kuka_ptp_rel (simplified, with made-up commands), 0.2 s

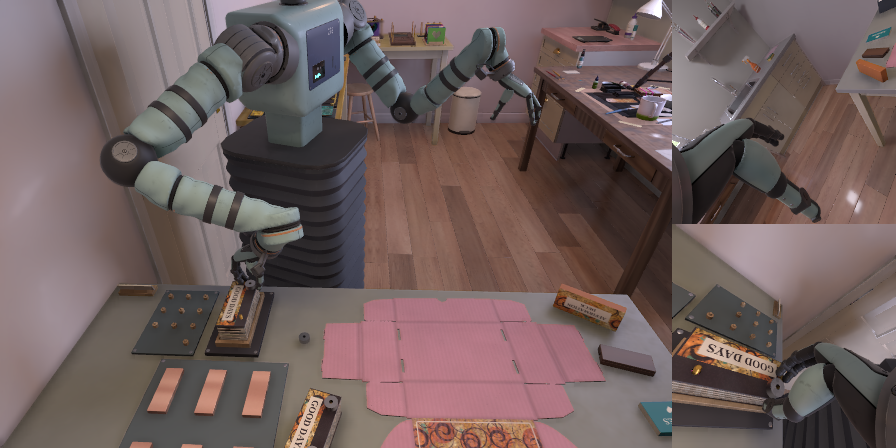R joints -31 65 -10 119 111 -124 -108, 69 -427 903, 0 0 -100, -99 14 0, 32, tips 13 17 104, 20 62 106, 5 62 105. L joints 37 3 3 104 45 -128 53, 525 183 1116, 0 0 -100, -100 0 0, 81, tips 13 10 103, 18 -89 104, 3 -90 105. Torso joints 401. Base. Camera 526 -971 1519, -34 75 -57, 92 40 -3

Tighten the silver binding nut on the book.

R: PTP_REL {A1 1.30, A2 -0.42, A3 -5.84, A4 5.75, A5 -9.48, A6 -8.21, A7 -9.15}
R: GRIP(31.7)
L: PTP_REL {A1 0.09, A2 -0.08, A3 0.06, A4 0.09, A5 0.05, A6 -0.24, A7 0.08}
